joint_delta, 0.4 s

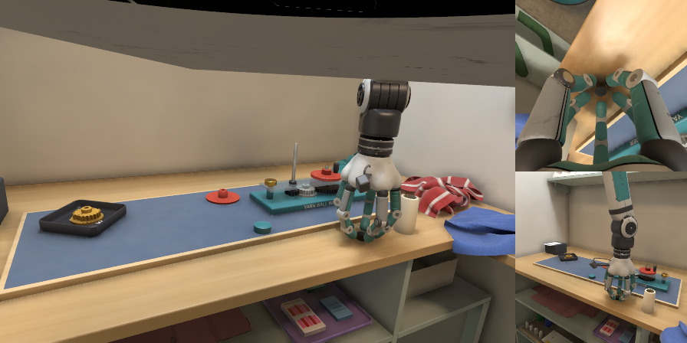R joints 9 55 107 0 18 -15, 529 -77 21, 0 0 -100, 100 9 0, 35, tips 0 -24 147, 24 -8 147, 15 21 147, -15 21 147, -24 -8 147. Torso joints 861. Camera -28 181 289, 96 -8 -27, -7 -100 5

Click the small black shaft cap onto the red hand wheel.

R501509496500493499467t500511499i488504497m492489497r508489497l512504497
